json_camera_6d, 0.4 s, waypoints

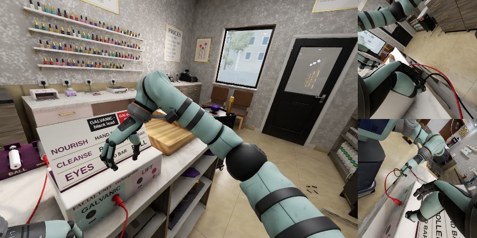R -139 108 345, -7 92 39, -76 20 -61, 39, tips 12 14 105, 20 65 105, 5 65 105. L -204 246 228, -10 90 42, -72 23 -65, 6, tips 14 -30 104, 20 -48 105, 6 -49 105. Base. Camera 1281, 10 -93 -36
{"right": {"position": [-0.139, 0.108, 0.345], "rotation": [0.642, 0.338, -0.688, -0.764, 0.202, -0.613], "gripper": 0.039, "thumb": [0.012, 0.014, 0.105], "index": [0.020, 0.065, 0.105], "middle": [0.005, 0.065, 0.105]}, "left": {"position": [-0.204, 0.246, 0.228], "rotation": [0.683, 0.370, -0.630, -0.724, 0.227, -0.651], "gripper": 0.006, "thumb": [0.014, -0.030, 0.104], "index": [0.020, -0.048, 0.105], "middle": [0.006, -0.049, 0.105]}, "base": [0.000, 0.000, 0.000]}

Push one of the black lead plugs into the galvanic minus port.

{"right": {"position": [-0.133, 0.111, 0.340], "rotation": [0.636, 0.338, -0.694, -0.769, 0.199, -0.608], "gripper": 0.039, "thumb": [0.012, 0.014, 0.105], "index": [0.020, 0.064, 0.105], "middle": [0.005, 0.065, 0.105]}, "left": {"position": [-0.164, 0.238, 0.264], "rotation": [0.628, 0.352, -0.694, -0.772, 0.169, -0.613], "gripper": 0.000, "thumb": [0.017, -0.054, 0.093], "index": [0.018, -0.037, 0.100], "middle": [0.004, -0.037, 0.099]}, "base": [0.000, 0.000, 0.000]}
